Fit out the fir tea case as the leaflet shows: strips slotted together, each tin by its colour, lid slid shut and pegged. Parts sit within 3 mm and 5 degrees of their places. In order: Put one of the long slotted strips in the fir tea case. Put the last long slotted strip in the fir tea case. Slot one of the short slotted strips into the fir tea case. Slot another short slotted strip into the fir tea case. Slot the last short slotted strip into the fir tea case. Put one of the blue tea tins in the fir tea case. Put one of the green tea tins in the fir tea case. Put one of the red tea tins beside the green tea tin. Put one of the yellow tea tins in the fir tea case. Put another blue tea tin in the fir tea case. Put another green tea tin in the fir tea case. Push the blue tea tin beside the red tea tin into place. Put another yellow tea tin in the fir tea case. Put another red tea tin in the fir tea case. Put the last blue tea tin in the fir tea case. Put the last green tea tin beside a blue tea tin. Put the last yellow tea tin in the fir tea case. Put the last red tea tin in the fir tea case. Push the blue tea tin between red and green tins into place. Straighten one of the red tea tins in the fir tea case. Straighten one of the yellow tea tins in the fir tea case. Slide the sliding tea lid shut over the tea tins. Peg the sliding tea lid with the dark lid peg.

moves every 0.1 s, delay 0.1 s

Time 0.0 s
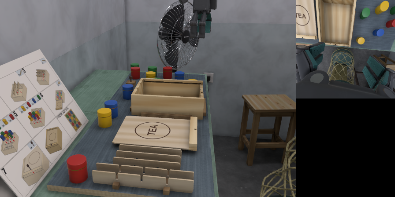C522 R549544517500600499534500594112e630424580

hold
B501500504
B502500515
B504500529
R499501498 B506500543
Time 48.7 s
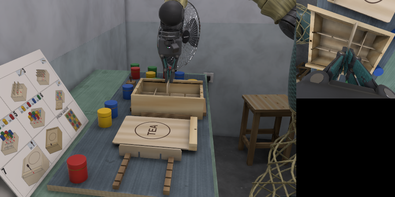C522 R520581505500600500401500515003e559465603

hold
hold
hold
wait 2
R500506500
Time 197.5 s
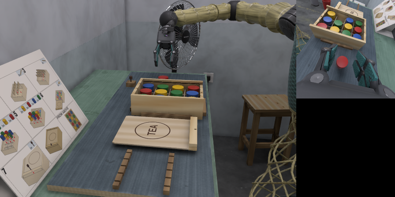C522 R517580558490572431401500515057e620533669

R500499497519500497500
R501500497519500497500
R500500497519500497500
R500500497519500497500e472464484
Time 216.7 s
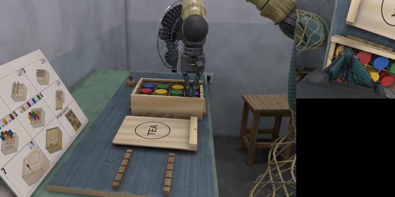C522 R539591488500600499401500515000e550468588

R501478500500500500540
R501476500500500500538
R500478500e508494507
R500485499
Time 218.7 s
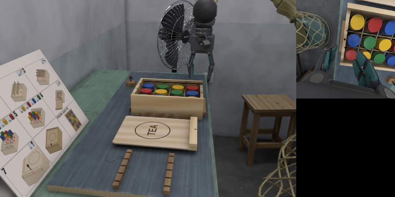C522 R552579514500600499405500532057e587463613

R501499500 B464502429
B466502431
B468502436
B473501446
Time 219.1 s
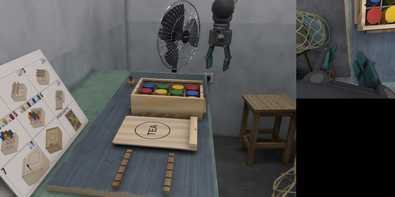C522 R576579542500600499414500551057e631463632

B479501459
R497501498 B485501471
B492500485
R499500498
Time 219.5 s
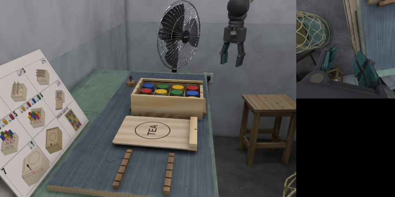C522 R593579555500600499421500562057e659463637

hold
hold
hold
hold
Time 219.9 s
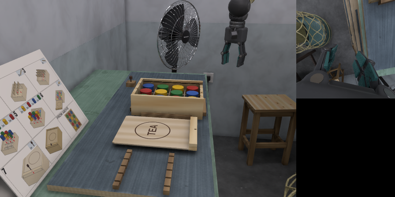C522 R593579555500600499422500562057e660463637

hold
hold
hold
hold
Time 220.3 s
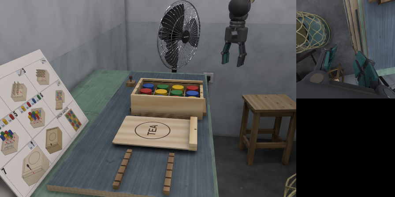C522 R594579555500600499422500562057e660463637

Re500507505
Re499518512
Re498524516
Re498526516
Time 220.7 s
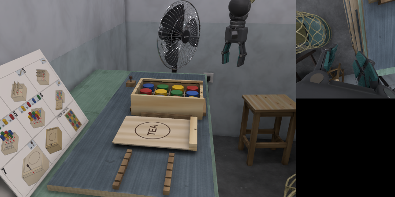C522 R594579555500600499422500562057e660466640

Re498526515
Re498526514
Re498526514
Re498526513
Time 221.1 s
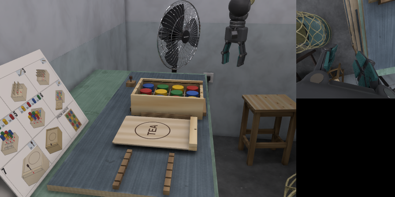C522 R594579555500600500422500563057e659477646

Re498526511
R500500499500500500483e498526510
R499500497500501500500e496519506
R497500494500503500500e493507499
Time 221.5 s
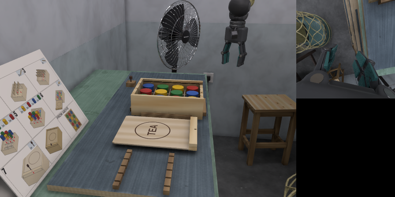C522 R594579555500600500422500562055e658489651

R494500487500508500500e487499492
R491500480500512500500
R487501475500516500500
R486500472500518500500
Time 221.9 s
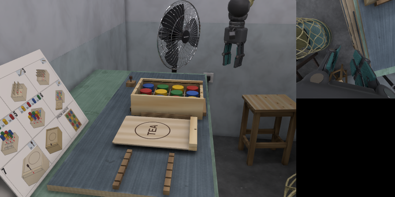C522 R591579550500600500429500571040e653489648

R486500471500518500500e473493477
R486500471499518500500e475495478
R485501471499519500500e475494476
R485500471500519501500e476492475
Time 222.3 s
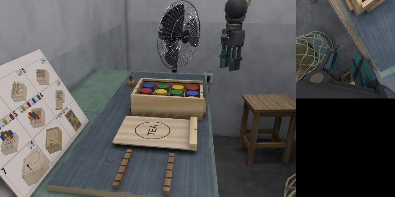C522 R585579538500600500451501587040e641485638

R486500470500519501500e477493474
R486500471500519500500e478494474
R486500471499519500500e479493473
R485500471499518501500e481493473
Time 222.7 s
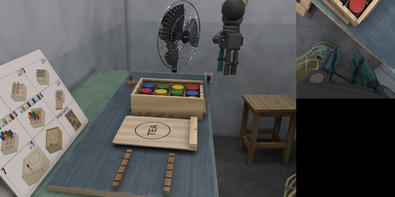C522 R579580525500600500478500598040e631482626

R485500471500518501500e481494472
R486500471500519500500e481495472
R486500471499519500500e483494472
R486500471499518500500e484495471
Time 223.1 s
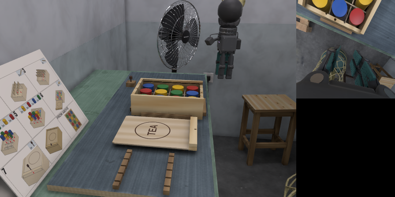C522 R572580513500600500507500600040e622479613

R486500471500518500500e484495470
R485500471500519501500e485496470
R486500471500519501500e487495470
R486500471500518501500e487496470
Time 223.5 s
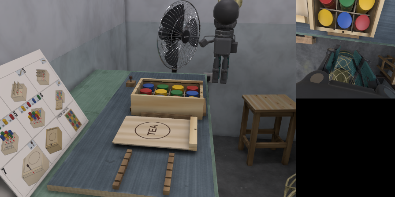C522 R566580500500600500535500594040e615477600

R486500471499518500500e488497470
R486500471499518500500e489497470
R485500471500519501500e490497469
R485499471500519501500e490498468
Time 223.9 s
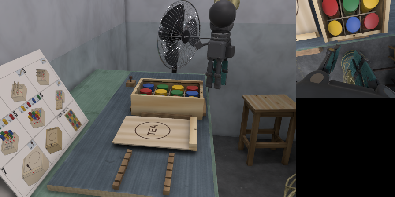C522 R560580488501600500559500581040e610476586

R486500471500518500500e491499469
R486500471499518500500e492499469
R486501471499519501500e493499468
R486500471500519501500e493500468
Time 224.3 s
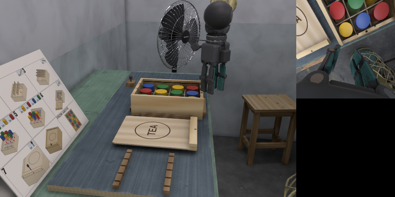C522 R554580475501600500579500561040e606475572

R486500471500518501500e493501468
R485501471499518500500e494502468
R485501471499519500500e495503468
R486500471500519501500e496503467
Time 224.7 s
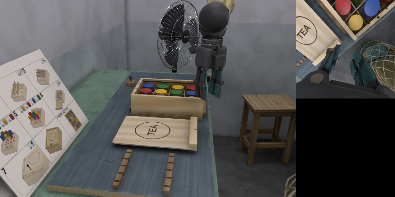C522 R547580462501600500593499536040e603476558

R486501471500519501500e497504467
R486503471500518501500e497506467
R486509472500518501500e496509467
R487515474500517500500e495513468
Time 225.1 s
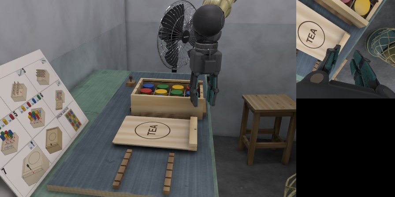C522 R541581449500600500600500508040e601478543

R490519480499513500500e493518478
R494520488499508501500e491523493
R497516495500504501500e492520501
R499510499
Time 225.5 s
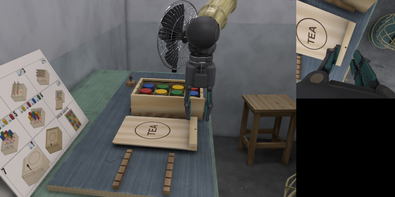C522 R537589440501600500599499488040e598486534

R500505499
hold
hold
R500499501
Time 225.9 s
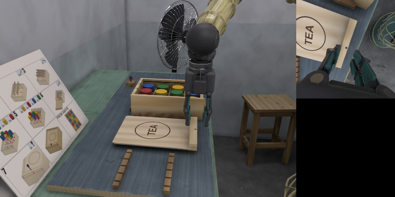C522 R536592440500600500599500487040e597489533

hold
hold
hold
R500504503
R499508506500501500500
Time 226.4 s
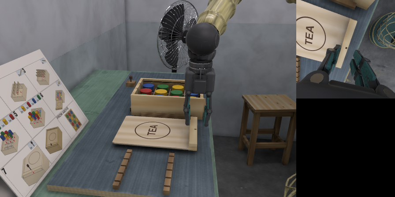C522 R536591440500600500599500487040e597489534

R498514508
R498518508e496511506
R500518505
R500514502
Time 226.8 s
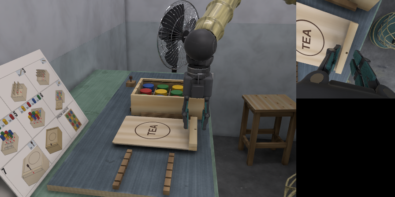C522 R536597443500600500599500486040e596492535

R500509500
R500505499
R500502500
hold
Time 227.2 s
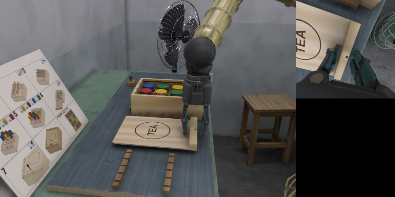C522 R536602443500600500599500486040e596494535

R500500500499501500460
hold
R500500500500500500500
hold
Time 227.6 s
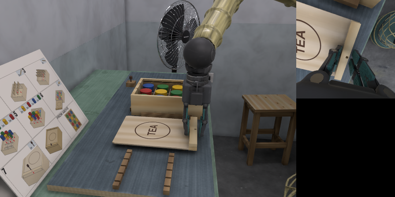C522 R536602444500600499599500485022e595494535

hold
hold
R501494500
R501485500
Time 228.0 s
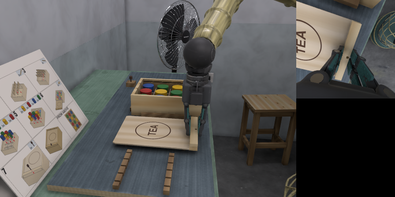C522 R536602444500600499599499485022e595494535

R502472501e505485505
R506463503e507479510
R518462510e511470517
R531466517e514465526
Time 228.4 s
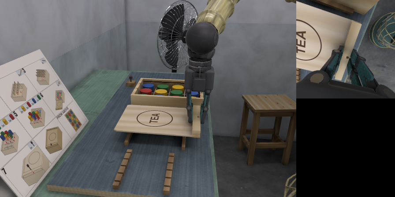C522 R538589445500600499599500485022e597488538

R541479523e515467530
R545490527e516470531
R547498527e516474530
R548500527
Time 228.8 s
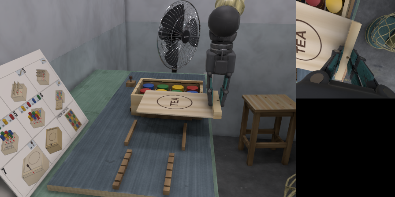C522 R555582455500600499599500485022e604473550

R549500527e526460512
R549500527e535447496
R549500527501500500500e542444486
R549500528e546446480
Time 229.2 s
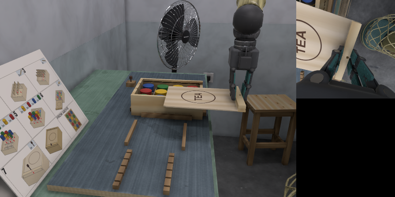C522 R576582466500600499599500486022e615456556

R548500528e547450477
R548499528e547456477
R548500528e541465486
R547501528e539470487
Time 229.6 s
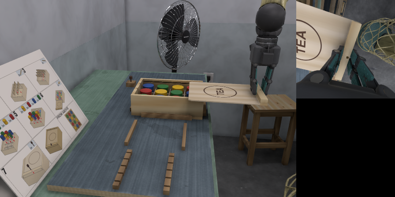C522 R597582479500600499599500485022e635435547

R545504527
R541508523
R527513516
R513516508
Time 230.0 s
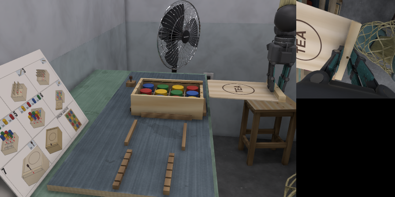C522 R616584489500600499599500486022e649424543

R505513503
R502507501
R501502500
hold
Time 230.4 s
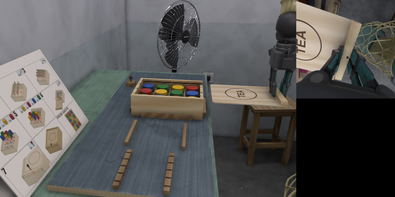C522 R618589491500600499599499486022e648425539

hold
hold
R500500500500500501500
hold
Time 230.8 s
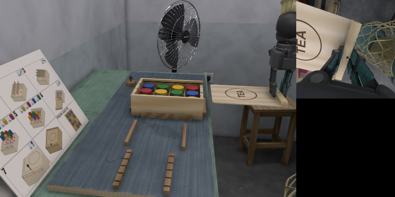C522 R618589490500600499599500485022e648425539

hold
hold
R494498501e496502507
R489497501e494504511
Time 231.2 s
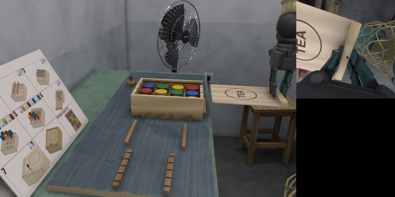C522 R618589491500600499599500486022e648425538

R487497501e494504509
R487497500e496503507
R488498500e497503505
R491499501e497502502
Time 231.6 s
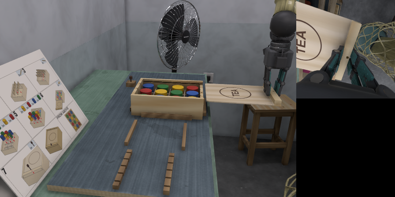C522 R612588491500600499599500486022e645427543

R492499501e498501501
R494499500e499501500
R497500500500501501500e500500499
Re501499498
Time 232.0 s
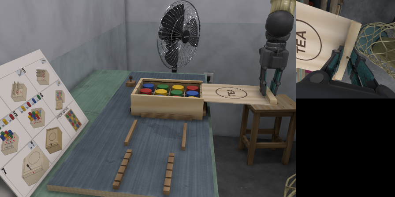C522 R609588491500600499599500485022e644428545

R501499500e502499498
R501499500500500500500e502499498
Re501499498
hold
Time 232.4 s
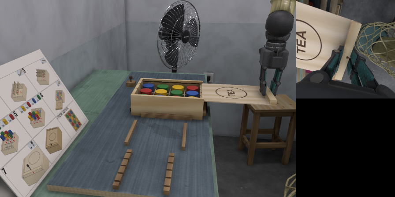C522 R609588491500600499599500485022e644428545

R499499500
R495499501
R489500502
R482500503
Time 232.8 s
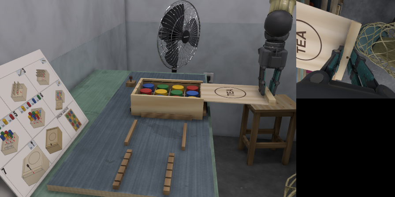C522 R608588492500600499599500485022e643428545

R475499503
R468499505
R462499506e484514516
R459499506e482516517
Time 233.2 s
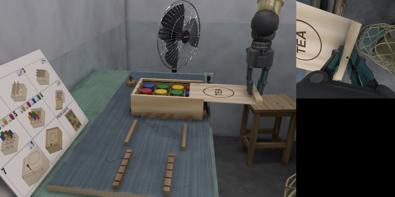C522 R595588493500600499599500485022e639431548

R458499507e484515513
R459499506
R460499505
R459499506500500501500
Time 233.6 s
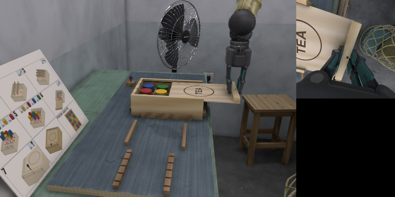C522 R577588496501600499599499485022e631439555

R459499506e484517510
R460499506
R463498505
R472498504
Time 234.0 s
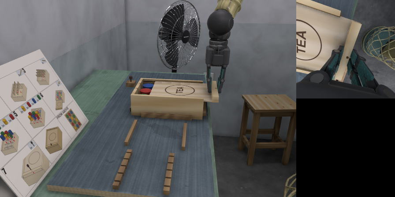C522 R560588499501600499599499485022e624447559

R481498502
R487498501e495507505
R489498501e496506505
R491498500e497503501
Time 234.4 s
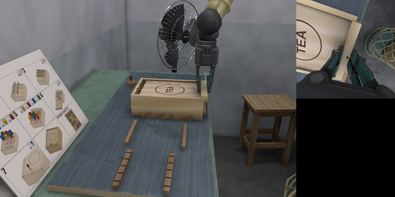C522 R552588500500600499599499485022e620451560

R494498500e499501500
hold
R499498499
hold
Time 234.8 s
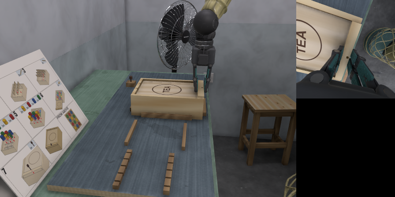C522 R549588500500600499599500485022e619453561

hold
R499498499
hold
R499498499
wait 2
R500498499500500500512
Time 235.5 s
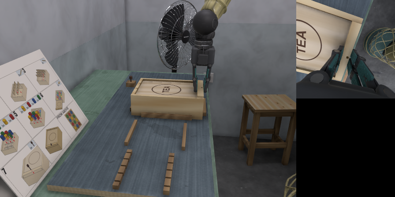C522 R549588500500600499599500485022e619453561

hold
hold
hold
hold
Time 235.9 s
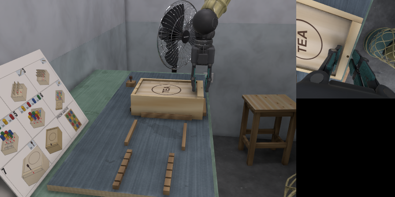C522 R549588500500600499599500485034e619453561

hold
R500494500
R499487501500500500497
R493482507500500500497
R486482515501500500500
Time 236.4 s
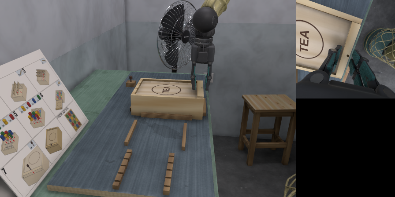C522 R549585500500600499599500485032e620451561

R475487526503500499500e498505510
R467494533504500499500e492512510
R463498536505500499500e489516509
R462499538505500500500e488517507
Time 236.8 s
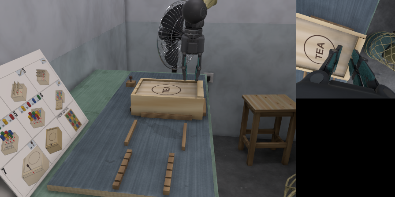C522 R539580510501600502599499485031e619453566

R462500538505500500500e488518505
R463499537505500500500e487518503
R463500537505500500500e487519502
R463500537505500500500e486521501
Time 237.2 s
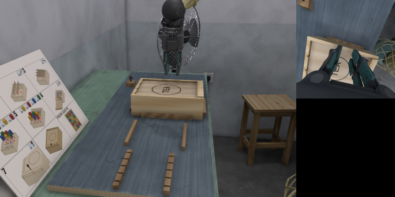C522 R522580527502600509599499485031e614461568

R462500538505500500500e485524500
R462500538505500500500e485525499
R462500537505500500500e484528498
R462499537505500500500e483530496
